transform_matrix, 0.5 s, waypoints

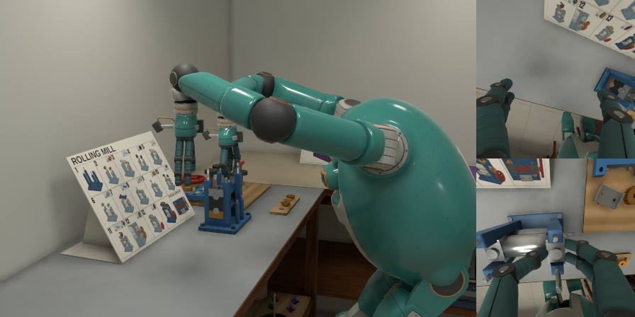R 462 -95 947, -2 -3 -100, -26 -96 4, 22, tips 0 -19 144, 12 20 146, -12 20 146. L 537 229 1029, 0 0 -100, 0 -100 0, 126, tips 0 75 145, 12 -74 147, -12 -74 147. Base. Camera 313 1593 1369, 7 -97 -22, -100 -7 -1
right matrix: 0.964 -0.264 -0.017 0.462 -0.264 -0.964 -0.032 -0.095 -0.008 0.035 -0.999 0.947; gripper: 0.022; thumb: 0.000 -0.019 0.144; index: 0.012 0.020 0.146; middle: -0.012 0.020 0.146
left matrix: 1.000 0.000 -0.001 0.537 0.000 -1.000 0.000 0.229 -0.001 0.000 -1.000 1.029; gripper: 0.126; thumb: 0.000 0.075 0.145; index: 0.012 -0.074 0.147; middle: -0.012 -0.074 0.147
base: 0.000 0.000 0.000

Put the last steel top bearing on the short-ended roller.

right matrix: 0.962 -0.272 -0.017 0.462 -0.273 -0.962 -0.032 -0.094 -0.008 0.035 -0.999 0.944; gripper: 0.008; thumb: 0.000 -0.017 0.143; index: 0.012 0.018 0.145; middle: -0.012 0.018 0.145
left matrix: 1.000 0.000 0.000 0.536 0.000 -1.000 0.000 0.230 0.000 0.000 -1.000 1.029
